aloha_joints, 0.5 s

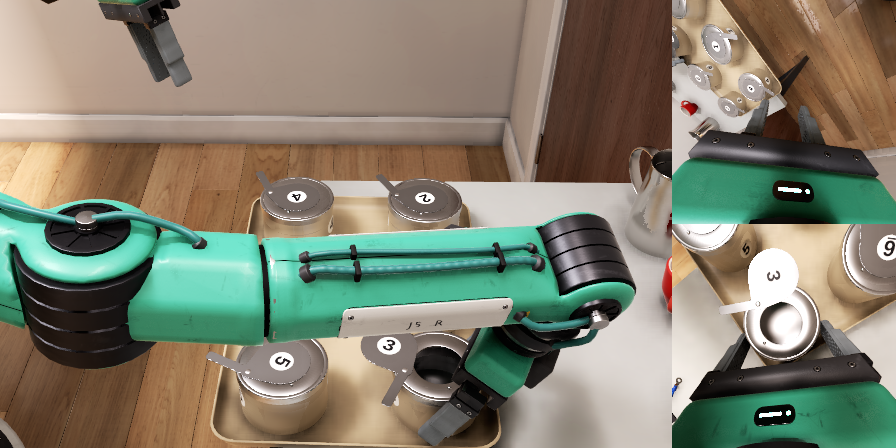R joints 82 66 -86 33 106 -105 37, 518 -753 38, -14 40 -91, 94 34 1, 104. L joints 101 -14 -84 71 92 -77 82, 528 -298 202, 14 -31 -94, 9 95 -30, 44. Torso joints 522. Camera 74 -1050 663, 54 56 -63, 72 -69 0
[1.765, -0.240, -1.475, 1.237, 1.610, -1.350, 1.434, 0.40, 1.438, 1.159, -1.504, 0.568, 1.852, -1.834, 0.653, 0.94, 0.522]

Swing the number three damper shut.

[1.765, -0.239, -1.475, 1.237, 1.610, -1.350, 1.434, 0.40, 1.433, 1.154, -1.503, 0.561, 1.852, -1.832, 0.649, 0.71, 0.522]
